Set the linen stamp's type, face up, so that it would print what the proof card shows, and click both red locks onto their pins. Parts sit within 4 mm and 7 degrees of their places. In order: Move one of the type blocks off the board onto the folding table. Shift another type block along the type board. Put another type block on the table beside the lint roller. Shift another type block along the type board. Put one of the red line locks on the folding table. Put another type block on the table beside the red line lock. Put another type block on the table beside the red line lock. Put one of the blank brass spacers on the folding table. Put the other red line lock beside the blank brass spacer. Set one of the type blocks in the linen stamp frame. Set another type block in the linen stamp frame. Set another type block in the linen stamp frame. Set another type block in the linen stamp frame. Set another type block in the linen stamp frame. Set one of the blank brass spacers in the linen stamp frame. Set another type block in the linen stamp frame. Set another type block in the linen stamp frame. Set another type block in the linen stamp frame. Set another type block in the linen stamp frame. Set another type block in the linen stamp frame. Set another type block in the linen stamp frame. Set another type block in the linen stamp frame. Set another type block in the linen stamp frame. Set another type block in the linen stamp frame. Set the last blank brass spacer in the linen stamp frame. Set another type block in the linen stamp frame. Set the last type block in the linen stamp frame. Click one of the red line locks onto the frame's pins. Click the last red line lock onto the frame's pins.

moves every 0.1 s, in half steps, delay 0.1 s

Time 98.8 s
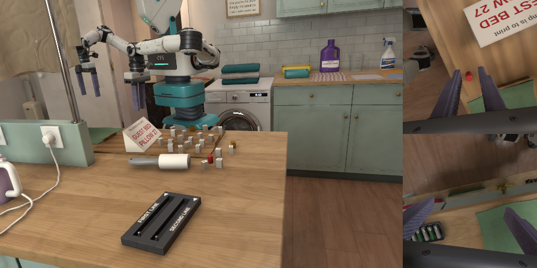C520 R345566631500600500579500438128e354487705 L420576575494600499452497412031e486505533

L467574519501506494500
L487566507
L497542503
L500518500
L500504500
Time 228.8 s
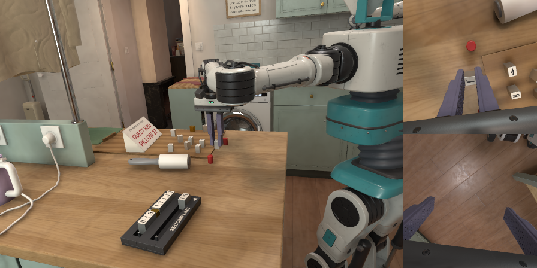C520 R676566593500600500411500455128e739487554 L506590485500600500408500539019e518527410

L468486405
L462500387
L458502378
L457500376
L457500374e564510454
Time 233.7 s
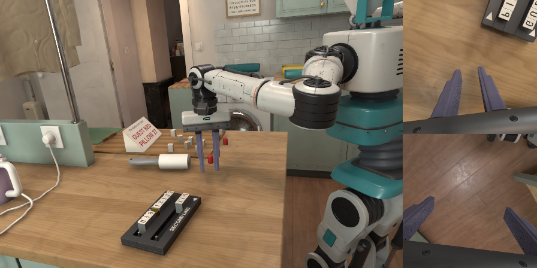C520 R676565592500600500411500455128e739487554 L501592443499600499401499483030e546534386

L519502617502454498500e415492553
L504500618502452500500e408488569
L492500618502452500500e408480579
L482500616502452500500e413478592
L470500617502452500500e423482598
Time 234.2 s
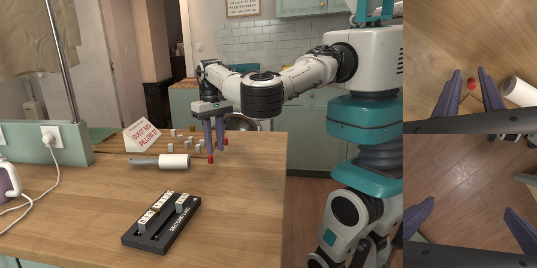C520 R676566592500600500411500455128e739487554 L504592471500600499416499446030e526531401

L457498617502452500500
L447500617502452500500
L441500615500454502500
L439498607500456502500
L442496594502462502500
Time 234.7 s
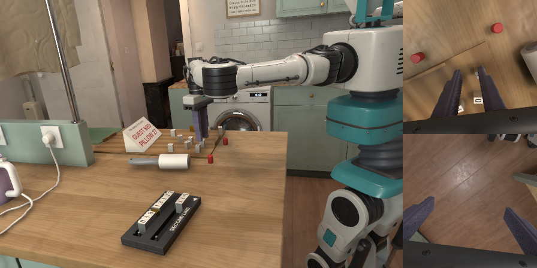C520 R676565592500600500411500455128e739487554 L492592504501600499448500415030e508525431

L457496568502472502500
L472498541502484502500
L485500517503492503500
L495500503
hold
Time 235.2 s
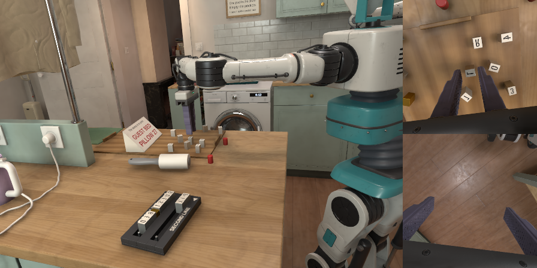C520 R676565592500600500411500455128e739487554 L483591520500600500468500405030e505524449

hold
L502514500
L504528499
L503536497
L500534500
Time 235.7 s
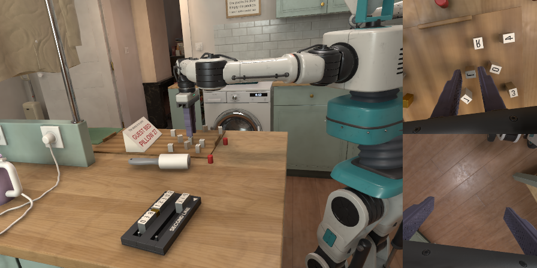C520 R676565592500600500411500455128e739487554 L483594520500600500468500405030e505525448

L500524500
L500512500
hold
hold
L500500500500500498470
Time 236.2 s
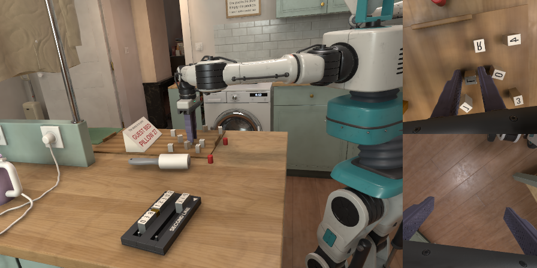C520 R676565592500600500411500455128e739487554 L483600520500600500468500405030e505526448

hold
hold
hold
hold
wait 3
L500478500
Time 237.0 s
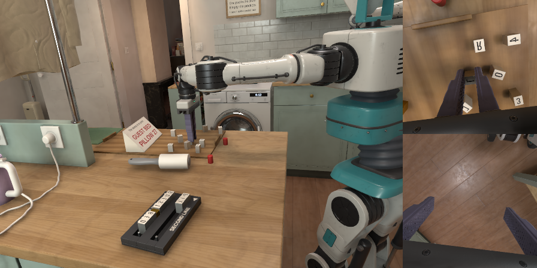C520 R676565592500600500411500455128e739487554 L483600520500600500468500405019e505526448

L499456496500502500500e501484496
L500434480500508502500e502482481
L499428455500518500500e506486460
L496446421500530500500e512498430
L494472395498540500500
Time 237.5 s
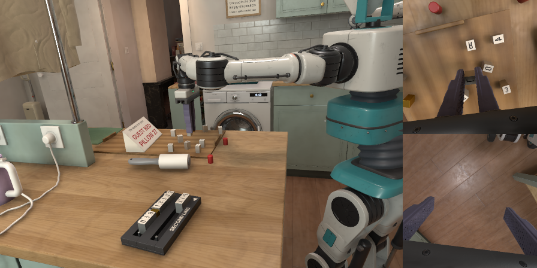C520 R676566592500600500411500455128e739487554 L483587515500600501462500408019e506523443

L492490377498548498500
L493498371498550498500
L493500369500552500500
L493500369500552500500
L495500368498552498500e558530418
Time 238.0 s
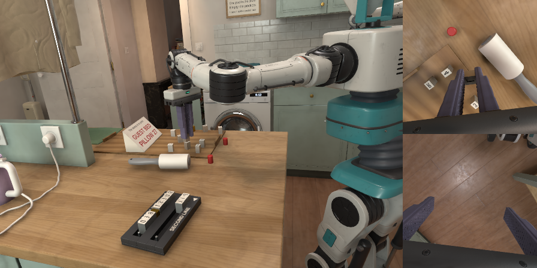C520 R676565592500600500411500455128e739487554 L481583482500600501426500433019e515528416

L493500369498552500500
L493502371498552500500e562512434
L493504369498552500500e564488437
L493504369498552500500e566482443
L493508369498554500500
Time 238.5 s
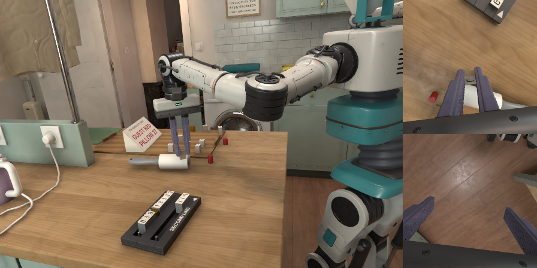C520 R676566592500600500411500455128e739487554 L479584446500600501403500476019e532532395

L493518369498554500500
L491524371500552500500
L493516379500548500500
L494506393498542502500e528504486
L496510423498532502500
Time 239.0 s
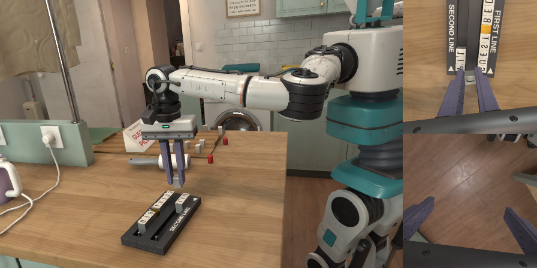C520 R676565592500600500411500455128e739487554 L477588410501600501403500523019e546530385

L499520455498520500500
L498516480498510500500
hold
hold
hold
